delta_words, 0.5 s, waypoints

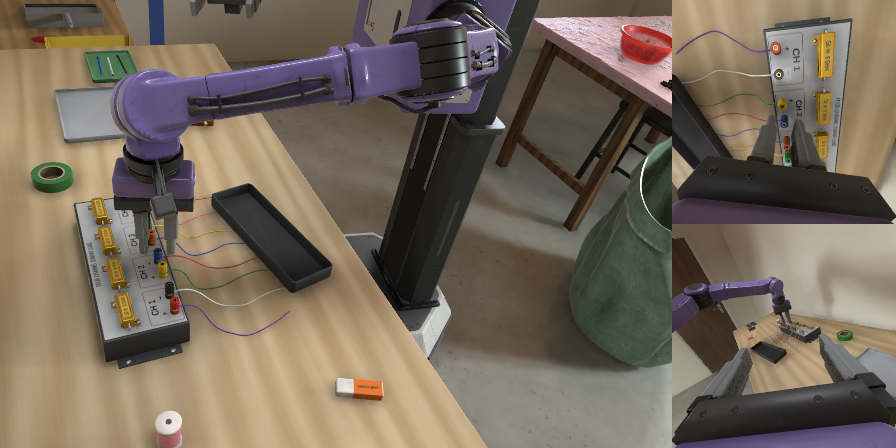R -152 405 1088, -4 7 -100, -99 15 5, 94. L -156 550 582, 0 100 0, -99 0 -16, 24. Camera 630, 10 63 77, 99 -16 0

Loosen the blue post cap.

R near 1 L left 1 away 1 cw 73
